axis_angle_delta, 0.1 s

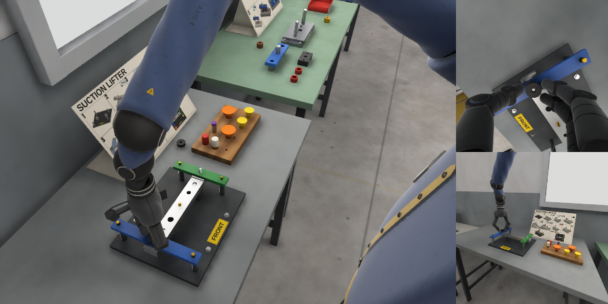R 608 211 107, 0 1 -100, 93 -37 0, 32, tips 0 -27 176, 15 27 178, -15 27 177. Base. Camera 180 466 856, 43 -56 -71, -79 -61 0

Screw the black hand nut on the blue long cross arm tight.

position: 0.1 -0.1 -0.1; rotation: 0.01 -0.01 1.00 24.2; gripper: 2.4; thumb: 0.0 0.4 0.0; index: 0.0 -0.4 0.0; middle: 0.0 -0.3 0.0
base: 0.0 0.0 0.0
